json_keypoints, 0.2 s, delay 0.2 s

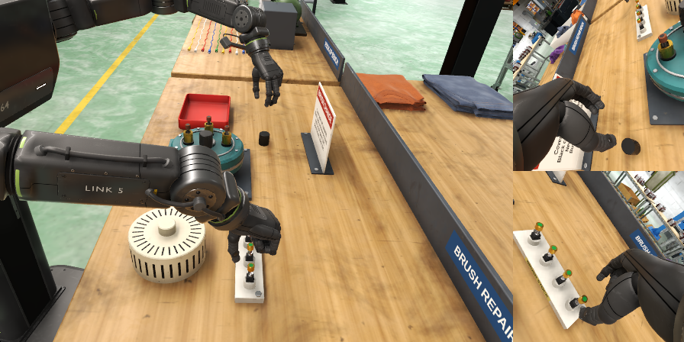R 675 -216 974, 0 0 -100, 81 58 0, 30, tips 13 10 105, 12 69 105, 5 37 62, -9 33 56, -18 33 50. L 600 275 1031, 0 1 -100, -73 68 1, 39, tips 12 -13 105, 20 -65 105, 5 -65 105, -8 -33 55, -18 -32 50. Base. Camera 731 -655 1435, -12 82 -56, 98 19 7
{"right": {"points": [674.6, -215.5, 1094.0, 654.2, -230.5, 974.0, 695.2, -201.1, 974.0], "thumb": [12.7, 9.8, 104.7], "index": [12.4, 69.0, 105.4], "middle": [5.0, 36.6, 62.1], "ring": [-8.6, 33.4, 55.9], "little": [-17.6, 33.0, 49.6]}, "left": {"points": [599.6, 274.2, 1150.6, 578.1, 295.6, 1030.8, 621.7, 255.2, 1030.5], "thumb": [12.3, -13.0, 104.7], "index": [19.6, -65.0, 105.2], "middle": [5.3, -65.2, 105.2], "ring": [-8.2, -33.4, 55.1], "little": [-18.3, -32.2, 49.7]}, "base": [0.0, 0.0, 0.000]}

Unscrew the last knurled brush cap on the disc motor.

{"right": {"points": [674.9, -215.8, 1093.7, 654.4, -230.8, 973.7, 695.6, -201.2, 973.7], "thumb": [12.4, 9.7, 104.7], "index": [12.4, 69.9, 105.4], "middle": [5.0, 36.6, 62.2], "ring": [-8.7, 33.3, 55.9], "little": [-17.7, 33.0, 49.3]}, "left": {"points": [549.2, 161.6, 1192.5, 543.9, 191.2, 1072.6, 553.8, 132.4, 1072.5], "thumb": [12.2, -13.3, 104.7], "index": [19.4, -64.9, 105.2], "ring": [-8.2, -33.5, 54.7], "little": [-18.1, -32.2, 49.3]}, "base": [-0.1, 0.0, 0.000]}
